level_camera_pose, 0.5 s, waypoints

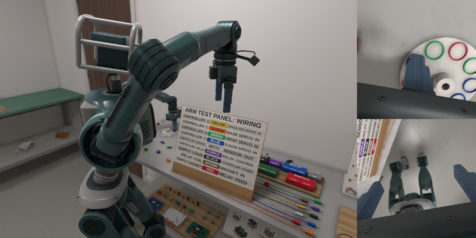R 139 216 682, 0 100 0, 4 0 -100, 110. L -25 671 1494, 12 98 -13, -74 0 -67, 0. Base. Camera 701, 0 37 93, 100 0 0
R535554421500600500504500400110 L494668624512598487426500433000 B500500500

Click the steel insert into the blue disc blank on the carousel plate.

L494663623512598487426501433026
